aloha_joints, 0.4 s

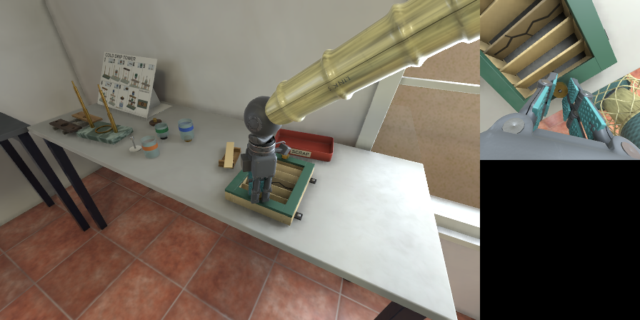R joints 144 10 46 117 137 50 134, 573 54 65, 0 0 -100, -92 -39 0, 21. Torso joints 453. Base. Camera 136 17 497, 79 16 -59, 20 -98 0
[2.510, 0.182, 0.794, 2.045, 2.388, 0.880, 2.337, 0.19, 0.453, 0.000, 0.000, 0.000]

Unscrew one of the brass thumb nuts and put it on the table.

[2.372, 0.301, 0.953, 2.047, 2.197, 1.022, 1.594, 0.12, 0.453, 0.000, 0.000, 0.000]
